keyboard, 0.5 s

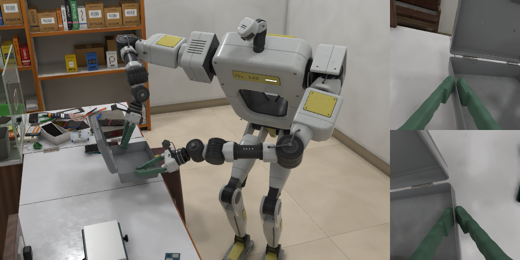R -328 880 1680, -32 89 -32, -36 20 91, 2. L -228 879 1453, -93 37 -3, -8 -12 99, 4. Camera 988, 0 43 90, 100 1 0

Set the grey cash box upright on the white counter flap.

R> a32 f17 w68 l1 x2 L> a35 f17 w68 x3
